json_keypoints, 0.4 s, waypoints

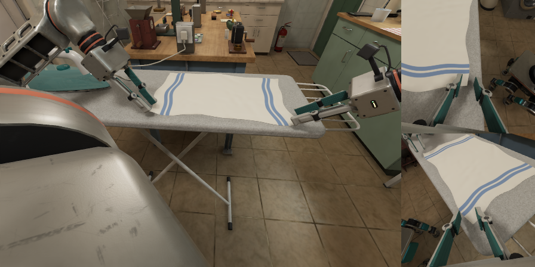R 680 178 920, -19 68 -71, 95 30 3, 37. L 376 509 922, 36 -45 -82, -81 -58 -3, 31. Camera 214 63 1218, 46 55 -69, 77 -64 0
{"right": {"points": [703.0, 96.3, 1004.8, 653.1, 169.7, 919.2, 707.9, 186.7, 921.1]}, "left": {"points": [333.5, 562.9, 1020.0, 355.7, 494.4, 920.7, 397.1, 524.2, 922.5]}}

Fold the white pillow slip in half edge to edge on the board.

{"right": {"points": [698.6, 103.7, 980.4, 650.0, 177.4, 894.3, 704.9, 194.4, 897.0]}, "left": {"points": [335.0, 559.4, 995.4, 359.2, 491.6, 896.0, 400.3, 521.8, 898.5]}}
